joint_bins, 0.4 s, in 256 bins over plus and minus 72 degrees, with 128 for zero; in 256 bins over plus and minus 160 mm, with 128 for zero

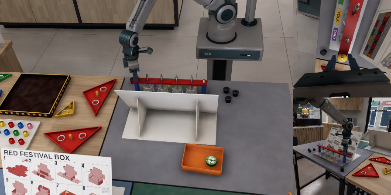R joints 68 44 35 89 -28 56 -134, 460 -400 119, 0 1 -100, 94 34 0, 39. Torso joints 529. Base. Camera 1677 3 1202, -69 -20 -69, -19 98 -10

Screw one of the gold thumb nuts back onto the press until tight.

120 125 115 128 138 125 172 0 128 128 128 128
